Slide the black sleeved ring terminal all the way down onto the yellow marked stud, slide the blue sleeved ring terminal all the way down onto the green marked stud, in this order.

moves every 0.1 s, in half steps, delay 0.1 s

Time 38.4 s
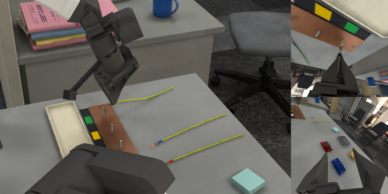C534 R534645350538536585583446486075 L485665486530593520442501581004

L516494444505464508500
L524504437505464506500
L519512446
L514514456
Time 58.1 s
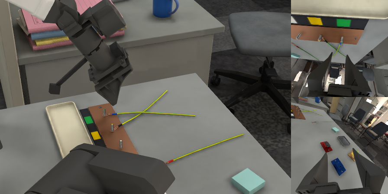C534 R534645350538536585583446486075 L484658484553585508483501599040

L457406494502500500500
L470426497502500498500
L480452500
hold
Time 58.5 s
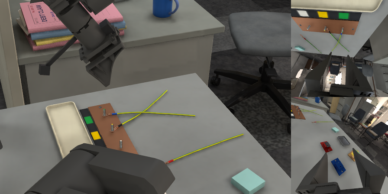C534 R534645350538536585583446486075 L481646483555583509483501599045

L490482501502500502500
hold
hold
hold
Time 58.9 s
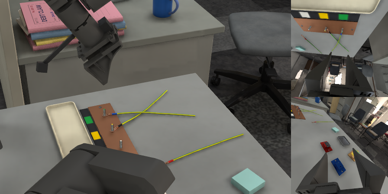C534 R534645350538536585583446486075 L480646483554584508483501599045

hold
hold
hold
hold
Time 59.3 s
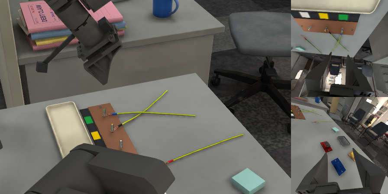C534 R534645350538536585583446486075 L480646483554584508483501599045

hold
hold
hold
hold
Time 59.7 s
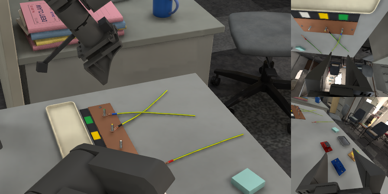C534 R534645350538536585583446486075 L480646483554584508483501599045

done
